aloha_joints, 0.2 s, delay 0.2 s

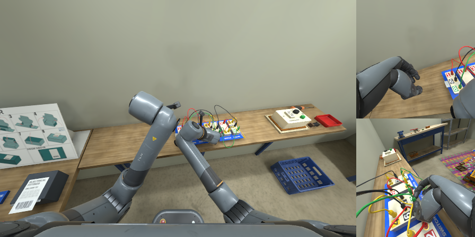R joints 9 -1 -30 91 -46 -107 161, 529 -203 60, 67 -26 -69, -50 -85 -16, 0, tips 16 36 108, 25 56 110, 6 45 63, -14 43 56. L joints 17 2 -33 128 -19 -115 54, 476 88 215, 5 -14 -99, -91 -41 2, 17, tips 17 -30 124, 25 -64 125, 6 -64 125, -13 -40 66. Torso joints 720. Base. Head 0 48. Camera 128 1 623, 67 0 -74, 0 -100 0
[0.291, 0.037, -0.568, 2.242, -0.331, -2.006, 0.936, 0.18, 0.017, -0.030, 0.124, 0.025, -0.064, 0.125, 0.006, -0.064, 0.125, -0.013, -0.040, 0.066, 0.150, -0.011, -0.523, 1.592, -0.811, -1.861, 2.810, 0.00, 0.016, 0.036, 0.108, 0.025, 0.056, 0.110, 0.006, 0.045, 0.063, -0.014, 0.043, 0.056, 0.720, 0.000, 0.000, 0.000, -0.001, 0.836]

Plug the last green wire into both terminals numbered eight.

[0.292, 0.037, -0.568, 2.243, -0.331, -2.007, 0.935, 0.19, 0.017, -0.030, 0.124, 0.025, -0.064, 0.125, 0.006, -0.063, 0.125, -0.013, -0.040, 0.066, 0.162, -0.015, -0.516, 1.604, -0.812, -1.878, 2.786, 0.05, 0.018, 0.030, 0.108, 0.026, 0.062, 0.109, 0.006, 0.044, 0.072, -0.013, 0.040, 0.065, 0.720, 0.000, 0.000, 0.000, -0.002, 0.836]
